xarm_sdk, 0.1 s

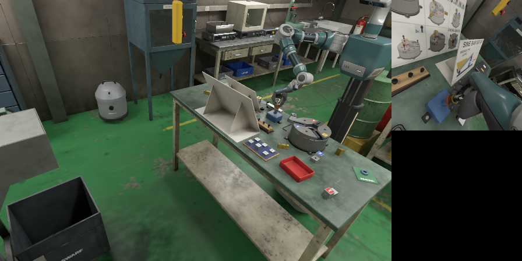R 458 -147 936, -1 0 -100, 46 -89 -1, 17, tips 15 28 125, 24 60 126, 6 60 126, -10 40 66, -22 39 59. Base. Camera 1560 752 1618, -41 -71 -58, -89 46 6
arm.set_servo_cartesian([457.6, -146.8, 936.0, -179.5, 0.6, 27.6])
arm.set_gripper_position(150)
arm.move_thumb(15.1, 28.2, 125.0)
arm.move_index(23.9, 60.3, 126.1)
arm.move_middle(6.2, 60.2, 125.8)
arm.move_ring(-10.0, 40.2, 65.7)
arm.move_little(-21.7, 38.5, 59.5)
base.move(0.0, 0.0, 0.0)

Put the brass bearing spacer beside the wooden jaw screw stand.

arm.set_servo_cartesian([457.3, -146.6, 935.6, -179.4, 0.6, 27.6])
arm.set_gripper_position(3)
arm.move_thumb(16.1, 42.2, 121.0)
arm.move_index(22.9, 53.3, 124.1)
arm.move_middle(6.2, 57.2, 123.8)
arm.move_ring(-10.0, 40.2, 62.7)
arm.move_little(-20.7, 39.5, 56.5)
base.move(-0.1, 0.0, 0.0)
